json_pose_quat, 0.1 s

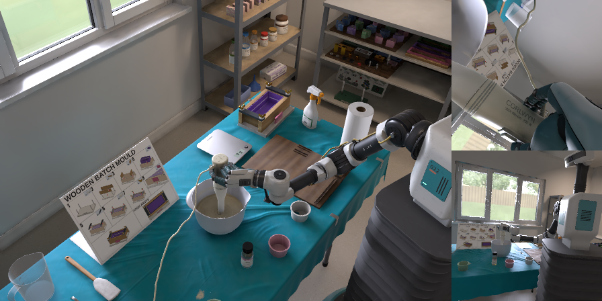R 464 -562 295, 12 -99 0, 99 12 0, 47, tips 15 14 124, 23 75 125, 6 77 125, -10 43 56, -22 42 51. Base. Camera 1081 429 1434, -40 -62 -67, -84 54 0
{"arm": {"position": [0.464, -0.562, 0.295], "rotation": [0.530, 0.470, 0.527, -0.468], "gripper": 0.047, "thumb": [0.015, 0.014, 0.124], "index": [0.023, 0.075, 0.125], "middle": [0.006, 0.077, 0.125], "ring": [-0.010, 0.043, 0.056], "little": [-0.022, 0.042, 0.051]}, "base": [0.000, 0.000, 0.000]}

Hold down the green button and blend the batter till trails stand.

{"arm": {"rotation": [0.530, 0.471, 0.527, -0.468], "gripper": 0.032, "thumb": [0.016, 0.038, 0.119], "index": [0.023, 0.064, 0.123], "middle": [0.006, 0.065, 0.121], "little": [-0.021, 0.041, 0.051]}}
